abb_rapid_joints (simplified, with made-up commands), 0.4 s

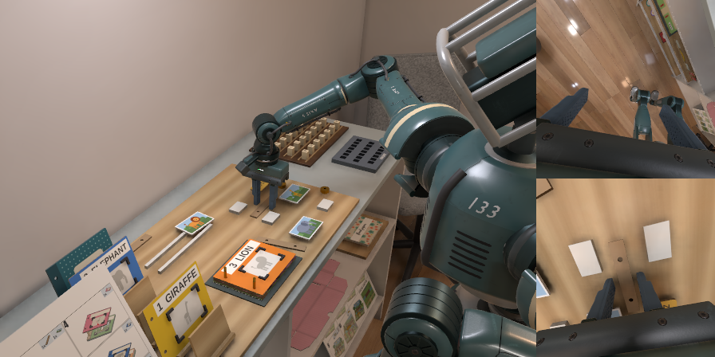R joints 63 105 -87 101 -88 66 -50, 267 -572 27, 0 0 -100, 72 -69 0, 34. L joints 140 67 -123 109 -69 97 -142, 393 339 265, 0 0 -100, 0 -100 0, 110. Torso joints 355. Base. Camera 633 662 827, -25 -83 -49, -96 28 2
T_ROB_R: MoveAbsJ [63.1,105.0,-87.4,101.4,-87.6,65.7,-49.9], v10, fine, tool0;
T_ROB_R: g_MoveTo 34.4;
T_ROB_L: MoveAbsJ [139.6,66.7,-122.8,108.7,-68.6,97.3,-142.0], v10, fine, tool0;
T_ROB_L: g_MoveTo 110.0;
Set_torso [354.6];
Set_base [0.0,0.0,0.0];

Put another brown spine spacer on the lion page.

T_ROB_R: MoveAbsJ [62.8,105.1,-87.8,101.7,-88.0,64.6,-49.7], v10, fine, tool0;
T_ROB_R: g_MoveTo 0.3;
T_ROB_L: MoveAbsJ [139.6,66.6,-122.8,108.7,-68.6,97.3,-142.0], v10, fine, tool0;
